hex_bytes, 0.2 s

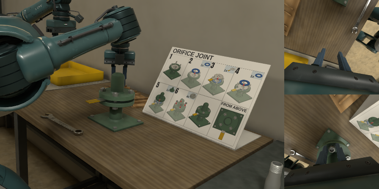R -67 278 1101, 2 100 0, 100 -2 6, 27. L -309 190 1204, 0 100 0, -61 0 -79, 40. Base. Camera 412, 2 28 96, 100 -8 0

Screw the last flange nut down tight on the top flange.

7F67DA7FF8017FE249C25800800800800800800A19800800800
